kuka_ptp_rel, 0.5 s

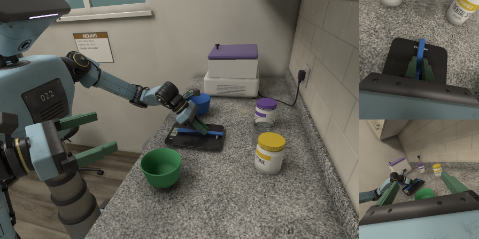R joints 23 15 11 139 -109 80 -3, 408 -151 278, 61 79 -7, 78 -61 -14, 110. L joints 34 36 -34 111 -156 82 39, 550 241 40, 68 0 -73, 0 -100 -1, 15. Torso joints 304. Camera 687 -447 506, -28 82 -50, 96 28 -8

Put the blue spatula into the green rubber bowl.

L: PTP_REL {A1 6.09, A2 -0.81, A3 1.15, A4 2.57, A5 3.68, A6 8.00, A7 -0.11}
L: GRIP(0.0)
